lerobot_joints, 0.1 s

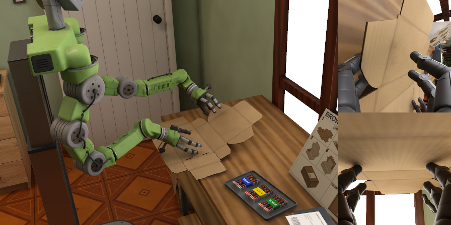R joints -33 -36 43 88 -21 -54 -33, 518 -37 812, 85 6 -52, -6 100 1, 106, tips 17 -62 147, 18 60 147, -18 60 146, -18 -60 147. L joints 11 16 43 31 82 -86 103, 696 110 862, 44 -73 -52, -8 -61 79, 52, tips 18 33 147, 18 -35 147, -18 -36 147, -18 33 147. Torso joints 662. Base. Camera 40 -1624 1842, 21 86 -46, 96 -28 -8
{"right_j1.pos": -33.2, "right_j2.pos": -35.7, "right_j3.pos": 43.3, "right_j4.pos": 88.1, "right_j5.pos": -21.1, "right_j6.pos": -54.1, "right_j7.pos": -32.6, "right_grip.pos": 84, "right_thumb_x.pos": 17.4, "right_thumb_y.pos": -61.5, "right_thumb_z.pos": 146.6, "right_index_x.pos": 18.4, "right_index_y.pos": 60.1, "right_index_z.pos": 146.8, "right_middle_x.pos": -18.4, "right_middle_y.pos": 59.9, "right_middle_z.pos": 146.4, "right_ring_x.pos": -18.4, "right_ring_y.pos": -60.4, "right_ring_z.pos": 146.9, "left_j1.pos": 10.8, "left_j2.pos": 15.9, "left_j3.pos": 43.1, "left_j4.pos": 30.7, "left_j5.pos": 82.4, "left_j6.pos": -86.2, "left_j7.pos": 103.2, "left_grip.pos": 41, "left_thumb_x.pos": 18.4, "left_thumb_y.pos": 32.8, "left_thumb_z.pos": 146.7, "left_index_x.pos": 18.4, "left_index_y.pos": -34.7, "left_index_z.pos": 146.8, "left_middle_x.pos": -18.4, "left_middle_y.pos": -36.2, "left_middle_z.pos": 146.9, "left_ring_x.pos": -18.4, "left_ring_y.pos": 32.9, "left_ring_z.pos": 146.6, "t1.pos": 661.8, "forward.pos": 0.0, "left.pos": 0.0, "turn_left.pos": 0.0}

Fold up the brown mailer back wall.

{"right_j1.pos": -33.2, "right_j2.pos": -35.4, "right_j3.pos": 43.0, "right_j4.pos": 87.3, "right_j5.pos": -21.2, "right_j6.pos": -54.4, "right_j7.pos": -32.5, "right_grip.pos": 83, "right_thumb_x.pos": 18.5, "right_thumb_y.pos": -59.5, "right_thumb_z.pos": 146.6, "right_index_x.pos": 18.4, "right_index_y.pos": 61.1, "right_index_z.pos": 145.8, "right_middle_x.pos": -18.4, "right_middle_y.pos": 60.0, "right_middle_z.pos": 146.3, "right_ring_x.pos": -18.4, "right_ring_y.pos": -61.1, "right_ring_z.pos": 146.9, "left_j1.pos": 11.2, "left_j2.pos": 13.8, "left_j3.pos": 45.7, "left_j4.pos": 33.2, "left_j5.pos": 83.7, "left_j6.pos": -91.7, "left_j7.pos": 99.4, "left_grip.pos": 40, "left_thumb_x.pos": 18.4, "left_thumb_y.pos": 33.1, "left_thumb_z.pos": 146.8, "left_index_x.pos": 18.4, "left_index_y.pos": -33.6, "left_index_z.pos": 146.8, "left_middle_x.pos": -18.4, "left_middle_y.pos": -31.6, "left_middle_z.pos": 146.8, "left_ring_x.pos": -18.4, "left_ring_y.pos": 33.2, "left_ring_z.pos": 146.9, "t1.pos": 661.3, "forward.pos": 0.0, "left.pos": 0.0, "turn_left.pos": 0.0}
